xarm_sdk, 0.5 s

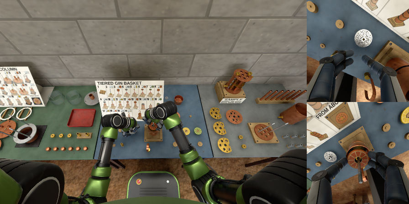R 420 1 138, -3 -2 -100, -41 -91 3, 46, tips 0 -32 145, 12 31 147, -12 31 147. L 398 136 83, 0 2 -100, 43 -90 -2, 19, tips 0 18 146, 12 -18 147, -12 -18 147. Base. Head 0 58. Camera 101 0 912, 53 0 -85, 0 -100 0
right.set_servo_cartesian([420.3, 1.5, 138.1, 178.1, 1.3, -24.5])
right.set_gripper_position(313)
right.move_thumb(0.0, -32.4, 145.5)
right.move_index(11.5, 31.3, 147.1)
right.move_middle(-11.5, 30.8, 146.7)
left.set_servo_cartesian([398.4, 136.3, 83.5, -178.8, -0.3, 25.8])
left.set_gripper_position(126)
left.move_thumb(0.0, 18.2, 145.6)
left.move_index(11.5, -17.5, 146.8)
left.move_middle(-11.5, -17.6, 146.6)
base.move(0.0, 0.0, 0.0)
head.move(0.0, 58.0)

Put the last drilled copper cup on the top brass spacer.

right.set_servo_cartesian([420.3, 1.5, 138.2, 178.1, 1.3, -24.5])
right.set_gripper_position(495)
right.move_thumb(0.0, -46.1, 145.5)
right.move_index(11.5, 44.9, 147.1)
right.move_middle(-11.5, 45.4, 146.7)
left.set_servo_cartesian([398.5, 136.3, 83.4, -178.8, -0.3, 25.8])
left.set_gripper_position(128)
left.move_thumb(0.0, 18.7, 145.9)
left.move_index(11.5, -17.9, 147.1)
left.move_middle(-11.5, -17.6, 146.9)
base.move(0.1, -0.1, 0.0)
